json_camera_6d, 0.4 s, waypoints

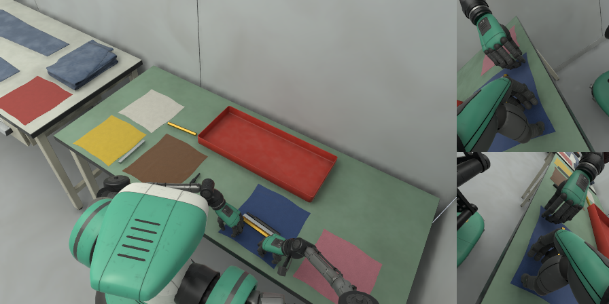R 152 400 1310, -2 65 76, -79 -48 39, 32, tips 15 23 125, 21 70 126, 4 71 125, -13 71 121, -27 73 109. L 0 316 1381, -2 66 75, -85 -40 33, 32, tips 15 -24 125, 21 -71 125, 4 -70 125, -12 -71 122, -28 -73 109. Base. Camera 1274, 3 -65 -76
{"right": {"position": [0.152, 0.400, 1.310], "rotation": [-0.613, 0.590, -0.525, -0.789, -0.478, 0.385], "gripper": 0.032, "thumb": [0.015, 0.023, 0.125], "index": [0.021, 0.070, 0.126], "middle": [0.004, 0.071, 0.125], "ring": [-0.013, 0.071, 0.121], "little": [-0.027, 0.073, 0.109]}, "left": {"position": [0.000, 0.316, 1.381], "rotation": [-0.523, 0.632, -0.572, -0.852, -0.403, 0.334], "gripper": 0.032, "thumb": [0.015, -0.024, 0.125], "index": [0.021, -0.071, 0.125], "middle": [0.004, -0.070, 0.125], "ring": [-0.012, -0.071, 0.122], "little": [-0.028, -0.073, 0.109]}, "base": [0.000, 0.000, 0.000]}

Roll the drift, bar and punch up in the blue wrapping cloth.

{"right": {"position": [0.152, 0.407, 1.318], "rotation": [-0.613, 0.591, -0.524, -0.789, -0.478, 0.385], "gripper": 0.032, "thumb": [0.015, 0.023, 0.125], "index": [0.021, 0.070, 0.126], "middle": [0.004, 0.071, 0.125], "ring": [-0.013, 0.071, 0.121], "little": [-0.027, 0.073, 0.109]}, "left": {"position": [0.000, 0.322, 1.389], "rotation": [-0.523, 0.633, -0.571, -0.852, -0.402, 0.335], "gripper": 0.032, "thumb": [0.015, -0.023, 0.125], "index": [0.021, -0.071, 0.126], "middle": [0.004, -0.070, 0.125], "ring": [-0.012, -0.071, 0.122], "little": [-0.027, -0.073, 0.109]}, "base": [0.000, 0.000, 0.000]}
